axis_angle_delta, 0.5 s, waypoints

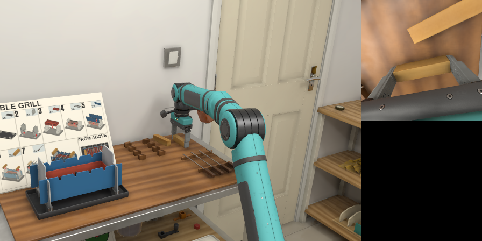R 948 -170 25, -1 0 -100, 100 4 -1, 93. Camera -498 699 742, 81 -48 -35, -50 -87 6

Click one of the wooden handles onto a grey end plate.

position: -2.9 5.1 6.6; rotation: -0.67 -0.74 -0.01 0.4; gripper: 8.3
